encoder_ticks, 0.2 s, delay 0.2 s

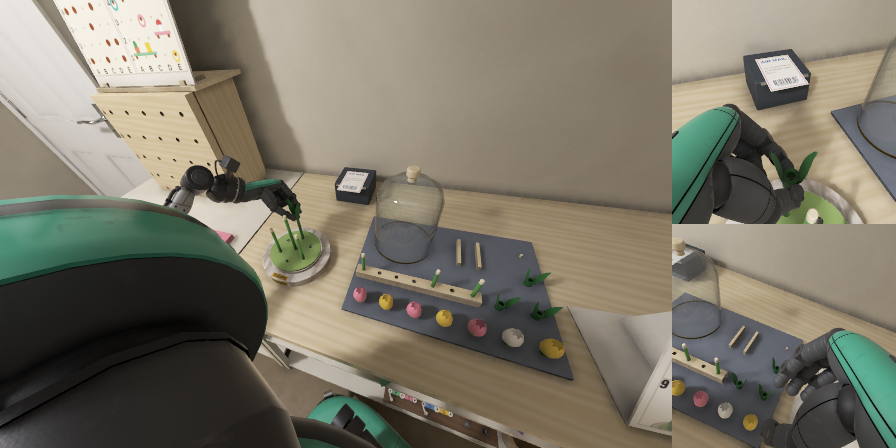R joints 69 76 -41 126 -79 67 -148, 421 -161 284, -18 38 -91, 91 42 0, 30, tips 15 24 125, 21 69 126, 4 70 125, -12 70 122, -28 72 109. L joints -29 35 57 118 87 -71 11, 354 453 130, 20 -58 -79, -95 -32 -1, 3, tips 16 -34 124, 16 -60 126, 7 -44 66, -10 -42 58, -21 -40 53. Torso joints 226. Base. Head 42 38. Camera 127 58 500, 49 53 -70, 66 -74 -10
2828,2915,1583,3481,1151,2810,359,30,15,24,125,21,69,126,4,70,125,-12,70,122,-28,72,109,1714,2447,2697,3393,3040,1246,2177,3,16,-34,124,16,-60,126,7,-44,66,-10,-42,58,-21,-40,53,226,0,0,2048,2526,2481

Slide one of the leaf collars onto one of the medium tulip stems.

2828,2915,1583,3481,1151,2810,359,30,15,24,125,21,69,126,4,69,125,-12,70,122,-28,72,109,1698,2397,2680,3425,2975,1296,2219,0,17,-38,123,17,-55,124,7,-44,66,-10,-42,58,-21,-40,53,226,0,0,2048,2525,2481
